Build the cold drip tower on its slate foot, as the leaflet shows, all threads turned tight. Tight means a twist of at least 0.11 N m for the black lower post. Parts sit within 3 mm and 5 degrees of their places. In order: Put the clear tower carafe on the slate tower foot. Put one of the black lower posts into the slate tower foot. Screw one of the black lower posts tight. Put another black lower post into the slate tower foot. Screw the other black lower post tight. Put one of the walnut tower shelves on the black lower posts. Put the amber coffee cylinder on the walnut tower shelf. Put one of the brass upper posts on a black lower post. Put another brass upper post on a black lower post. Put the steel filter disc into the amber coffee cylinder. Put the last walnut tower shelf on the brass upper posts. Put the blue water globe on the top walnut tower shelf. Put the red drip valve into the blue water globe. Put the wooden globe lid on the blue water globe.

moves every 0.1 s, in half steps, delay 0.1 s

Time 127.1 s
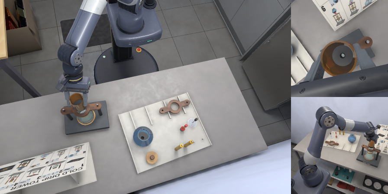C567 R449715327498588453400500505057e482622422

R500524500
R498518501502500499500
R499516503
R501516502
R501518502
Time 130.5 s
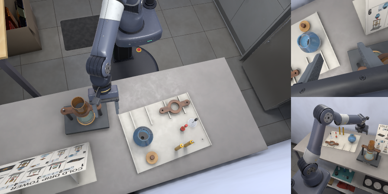C567 R483713316510589455402500479073e492623417

R585518473499480498500
R585518473500480500500
R585518473500482500500
R584518474497482499500
R584518474497480499500
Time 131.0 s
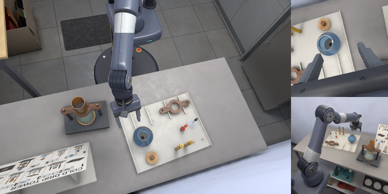C567 R507719308518589457408500462073e499628409

R584518474500480500500
R582518475500482500500
R582518475499482498500
R584518474499482498500
R584518474500480500500
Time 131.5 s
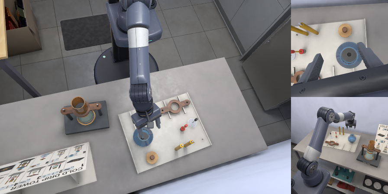C567 R530724300526588461416500445073e507635401

R584518474500480500500
R584518474499482498500
R582518475499482498500
R581516478499482498500
R578516477497482499500
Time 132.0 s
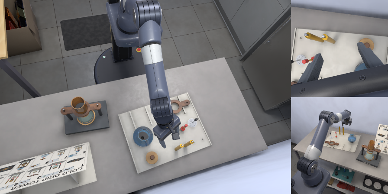C567 R553730293532589467427501431073e516647392

R564514480498484501500
R549510486500488500500
R537506489499492498500
R529504491499494498500
R516502496
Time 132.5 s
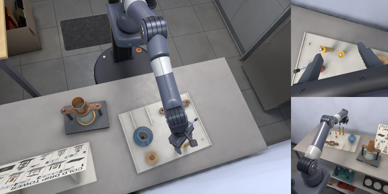C567 R568733288536588470436500423073e524660385

R504500500500498500500
hold
hold
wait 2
R496498502
hold
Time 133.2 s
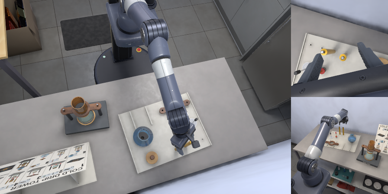C567 R570734288536588471437500422073e525663385

hold
hold
R499516503500500500462
R499536503
R501556502
R501564502
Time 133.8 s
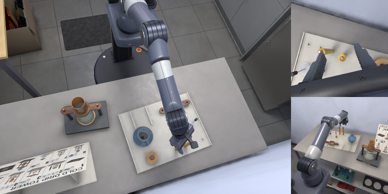C567 R569739288536588471437500422056e525664384

R499564503
R499552503
R498538501
R498528501
R498514501
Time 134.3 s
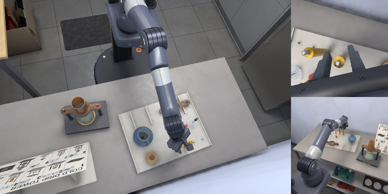C567 R570754288536588471437500422035e526671381

hold
hold
R499496503500500500464
hold
hold
hold
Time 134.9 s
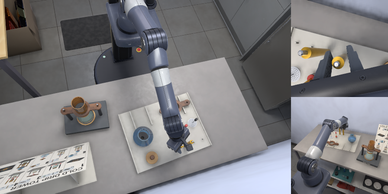C567 R570755288536588471437500422027e526672381

hold
hold
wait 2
R498480501
R498460501
R498434501
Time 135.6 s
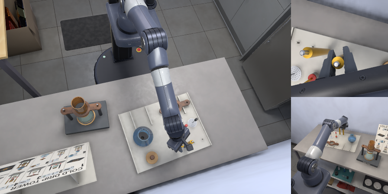C567 R570753288536589471437500422017e526672381

R497418504
R493400504
R486396507500502500500
R466404518499508498500
R445414529499512498500
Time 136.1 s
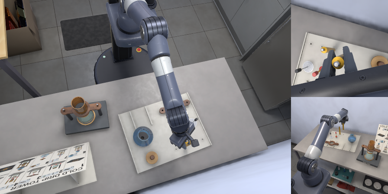C567 R568729289536588470436500423017e524661385

R426432539500516500500
R415446545501520502500
R409454546500520500500
R410456547500520500500
R410458547501520502500
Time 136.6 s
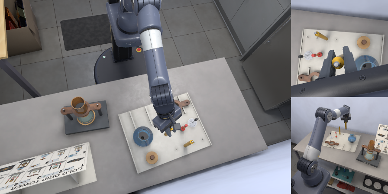C567 R546714299531588464424500435017e515638399

R410458547501520502500
R409458546500520500500
R408458544502520499500
R406456540502522499500
R404456537500522500500
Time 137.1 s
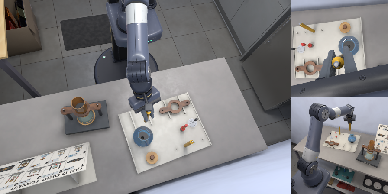C567 R522703311524588459413501451017e505624414

R402456533501522502500
R402458529501522502500
R399458523500522500500
R398456522500522500500
R400456516500522500500
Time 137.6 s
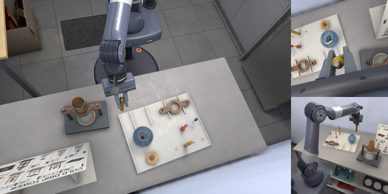C567 R495692319515588455405501470017e498618426

R398458513500524500500
R398458508500524500500
R396458505501522502500
R397460502501522502500
R399462501498524501500
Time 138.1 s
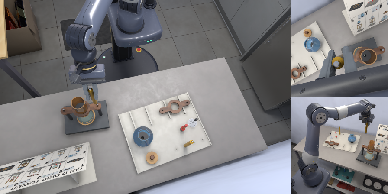C567 R467680321505589454400501491017e491617428

R397464502498524501500
R397472502500522500500
R408500501500520500500
R424534501500518500500
R453562500501512502500
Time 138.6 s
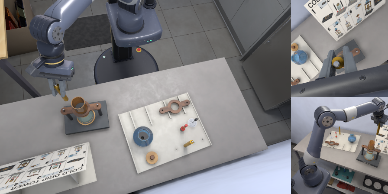C567 R440676321495589454401501511017e482621424

R479578500499506503500
R495584503
R500580504500500500500
R502566504
R501550502
